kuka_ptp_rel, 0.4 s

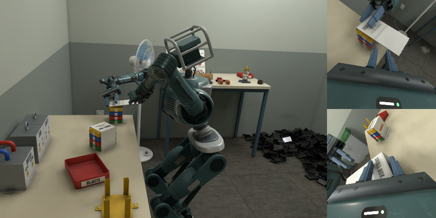R joints 80 70 -82 107 -31 54 -42, 432 -157 111, 4 93 -38, 85 -23 -48, 47. L joints 142 24 -119 136 -110 19 71, 317 -68 148, 28 -70 -66, -91 -41 4, 21. Torso joints 258. Base. Camera 465 1372 641, -21 -92 -34, -98 20 6

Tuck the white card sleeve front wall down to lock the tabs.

R: PTP_REL {A1 0.03, A2 -0.08, A3 -0.02, A4 -0.04, A5 -0.05, A6 -0.01, A7 0.07}
L: PTP_REL {A1 6.82, A2 -5.89, A3 5.77, A4 0.15, A5 12.97, A6 7.99, A7 4.52}
L: GRIP(0.3)
